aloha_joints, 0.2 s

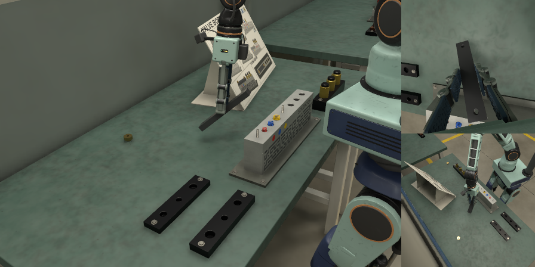R joints 25 37 47 123 147 -32 10, 414 144 956, 0 17 -99, 55 -82 -14, 31. Torso joints 442. Base. Camera -246 796 1410, 65 -56 -51, -67 -74 -5
[0.443, 0.644, 0.821, 2.152, 2.559, -0.552, 0.177, 0.23, 0.442, 0.000, 0.000, 0.000]

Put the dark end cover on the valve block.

[0.747, 0.744, 1.042, 2.237, 2.548, -0.547, -0.223, 0.15, 0.442, 0.000, 0.000, 0.000]
